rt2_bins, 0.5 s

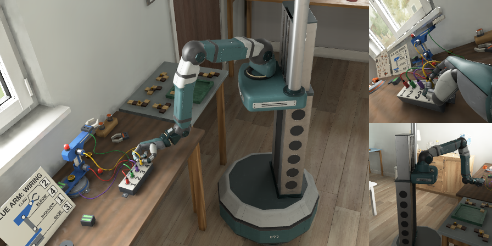R 604 355 769, 35 88 -33, 93 -36 3, 1, tips 18 34 107, 19 56 108, 6 45 62. Base. Camera 294 1569 1896, 7 -79 -61, -100 -1 -9

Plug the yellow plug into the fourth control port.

0 127 128 120 128 128 128 255 128 128 128 128 128 128 128 128 128 128 128 128
